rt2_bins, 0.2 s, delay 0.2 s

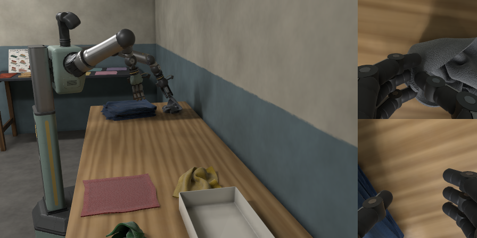R 454 -221 199, 24 -5 -97, -50 -86 -9, 60, tips 0 -39 145, 23 38 146, 0 38 146, -23 38 147. L 794 80 105, 43 -9 -90, -23 -97 -1, 3, tips 0 6 142, 23 -5 144, 0 -15 147, -23 -6 144. Base. Camera -278 -2178 674, 44 85 -29, 89 -46 0

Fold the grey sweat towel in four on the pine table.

0 128 128 128 128 128 128 133 128 128 128 128 128 128 128 128 128 128 128 128 128 125 151 126 121 128 255 128 128 128 128 128 128 128 128 128 128 128 128 128 128 128
